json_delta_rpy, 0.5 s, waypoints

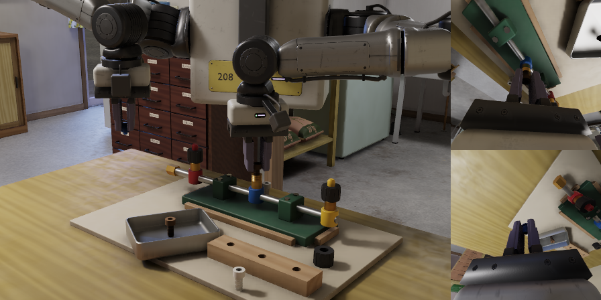R 387 -178 156, 0 0 -100, -33 95 0, 10. L 413 71 109, 0 0 -100, 35 -94 0, 15. Base. Camera 1335 248 417, -93 -23 -29, -24 97 0

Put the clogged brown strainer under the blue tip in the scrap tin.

{"right": {"position": {"x": 0.2, "y": 0.0, "z": 0.1}, "rotation": {"roll": -0.1, "pitch": 0.1, "yaw": 0.0}, "grip": 0.10}, "left": {"position": {"x": 45.9, "y": -35.1, "z": 20.1}, "rotation": {"roll": 0.0, "pitch": 0.0, "yaw": -4.4}, "grip": 0.14}, "base": {"forward": 0.1, "left": -0.1, "turn_left": 0.0}}
